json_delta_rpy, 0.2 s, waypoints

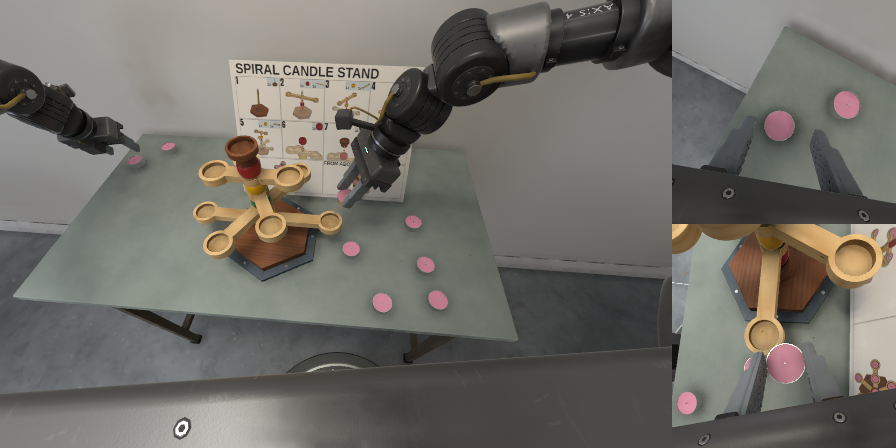R 468 -46 871, -6 50 -87, 99 12 0, 36. L 719 534 808, 50 6 -87, 12 -99 0, 56. Base. Head -4 55. Camera 122 -5 1268, 57 -3 -82, -6 -100 0

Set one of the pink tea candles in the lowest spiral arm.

{"right": {"position": {"x": -24.0, "y": 29.6, "z": -14.0}, "grip": 0.00}, "left": {"position": {"x": 2.2, "y": 0.0, "z": -5.3}}, "base": {"forward": 0.1, "left": 0.0, "turn_left": 0.0}, "head": {"pan": 0.2, "tilt": -0.1}}
